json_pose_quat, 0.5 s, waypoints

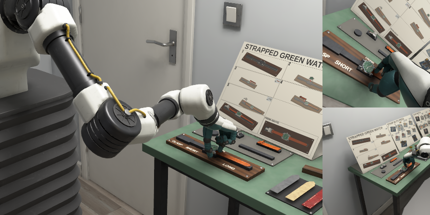R 396 -429 38, 3 0 -100, 100 -9 3, 17, tips 15 23 124, 15 67 124, 7 44 74, -9 40 66, -21 39 59. Base. Camera -595 -1066 631, 71 61 -37, 66 -75 2
{"arm": {"position": [0.396, -0.429, 0.038], "rotation": [0.013, 0.738, 0.675, 0.011], "gripper": 0.017, "thumb": [0.015, 0.023, 0.124], "index": [0.015, 0.067, 0.124], "middle": [0.007, 0.044, 0.074], "ring": [-0.009, 0.040, 0.066], "little": [-0.021, 0.039, 0.059]}, "base": [0.000, 0.000, 0.000]}

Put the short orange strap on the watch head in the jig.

{"arm": {"position": [0.451, -0.461, 0.058], "rotation": [0.005, 0.739, 0.674, 0.009], "gripper": 0.020, "index": [0.015, 0.071, 0.126], "middle": [0.007, 0.044, 0.075], "ring": [-0.009, 0.040, 0.065]}, "base": [0.000, 0.001, 0.000]}
